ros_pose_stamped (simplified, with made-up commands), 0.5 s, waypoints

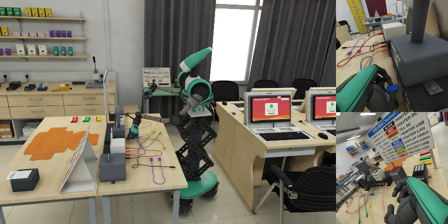R 396 -287 217, -13 91 -40, 99 14 0, 10, tips 17 30 106, 17 65 108, 7 43 74, -10 40 66, -21 39 59. L 606 213 21, 48 9 -87, 10 -99 -5, 4, tips 17 -33 107, 19 -59 109, 6 -45 62, -10 -44 56, -22 -42 51. Base. Camera 591 2022 934, -16 -92 -35, -99 16 3
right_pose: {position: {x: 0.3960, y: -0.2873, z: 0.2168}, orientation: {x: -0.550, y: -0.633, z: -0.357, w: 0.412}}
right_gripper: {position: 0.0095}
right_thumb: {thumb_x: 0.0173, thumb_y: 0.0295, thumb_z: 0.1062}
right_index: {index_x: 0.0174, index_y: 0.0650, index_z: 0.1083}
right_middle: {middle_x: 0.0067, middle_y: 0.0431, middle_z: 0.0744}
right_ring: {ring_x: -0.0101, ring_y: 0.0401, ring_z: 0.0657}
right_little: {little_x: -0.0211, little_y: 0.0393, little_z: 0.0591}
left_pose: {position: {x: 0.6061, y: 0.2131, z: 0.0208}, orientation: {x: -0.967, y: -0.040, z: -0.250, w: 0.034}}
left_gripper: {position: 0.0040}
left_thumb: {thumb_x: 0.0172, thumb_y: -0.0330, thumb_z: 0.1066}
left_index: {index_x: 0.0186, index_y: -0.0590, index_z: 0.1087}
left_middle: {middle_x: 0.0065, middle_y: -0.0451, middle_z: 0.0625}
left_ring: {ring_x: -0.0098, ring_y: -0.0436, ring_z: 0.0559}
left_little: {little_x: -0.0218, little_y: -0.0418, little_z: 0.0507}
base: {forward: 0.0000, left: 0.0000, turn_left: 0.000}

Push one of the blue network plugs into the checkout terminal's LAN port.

right_pose: {position: {x: 0.3967, y: -0.2875, z: 0.2164}, orientation: {x: -0.550, y: -0.632, z: -0.357, w: 0.413}}
right_thumb: {thumb_x: 0.0171, thumb_y: 0.0294, thumb_z: 0.1062}
right_index: {index_x: 0.0171, index_y: 0.0649, index_z: 0.1082}
right_middle: {middle_x: 0.0066, middle_y: 0.0432, middle_z: 0.0737}
right_ring: {ring_x: -0.0101, ring_y: 0.0400, ring_z: 0.0657}
right_little: {little_x: -0.0208, little_y: 0.0394, little_z: 0.0592}
left_pose: {position: {x: 0.6207, y: 0.2133, z: 0.0232}, orientation: {x: -0.965, y: -0.075, z: -0.249, w: 0.041}}
left_gripper: {position: 0.0000}
left_thumb: {thumb_x: 0.0224, thumb_y: -0.0603, thumb_z: 0.0874}
left_index: {index_x: 0.0255, index_y: -0.0322, index_z: 0.0856}
left_middle: {middle_x: 0.0065, middle_y: -0.0456, middle_z: 0.0623}
left_ring: {ring_x: -0.0099, ring_y: -0.0437, ring_z: 0.0560}
left_little: {little_x: -0.0214, little_y: -0.0418, little_z: 0.0507}
base: {forward: 0.0001, left: 0.0000, turn_left: 0.000}
